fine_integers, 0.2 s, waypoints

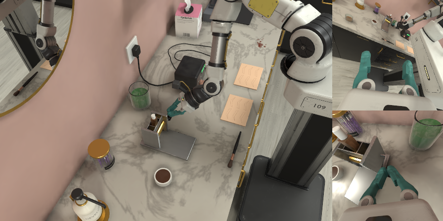R 176 -560 79, 39 -69 -62, -87 -50 1, 0. L 367 109 315, -19 -89 -41, -96 7 28, 72. Camera 776 -272 938, -55 -28 -79, -39 92 -6
17557,-55968,7893,21505,-12358,10411,0,36657,10907,31525,15267,-13723,6654,7200

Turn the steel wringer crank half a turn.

17625,-56036,7205,21593,-12458,10370,0,36722,10773,31530,15278,-13727,6645,7200
